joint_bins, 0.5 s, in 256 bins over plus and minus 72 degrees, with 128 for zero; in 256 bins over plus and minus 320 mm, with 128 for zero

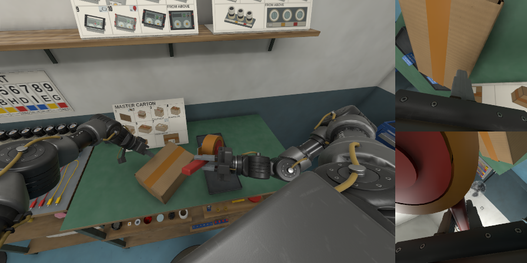R joints 55 71 -121 142 40 -5 -23, 376 -182 304, 62 78 -10, -46 26 -85, 22. L joints 82 -5 -115 42 -46 35 90, 618 -45 144, -12 -48 -87, 84 42 -34, 0. Torso joints 857. Base. Head -29 45. Camera 122 -40 755, 61 -34 -71, -49 -87 0

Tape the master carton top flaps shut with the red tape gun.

154 171 152 109 47 166 149 1 128 127 127 127 128 129 128 0 128 128 128 128 128 128
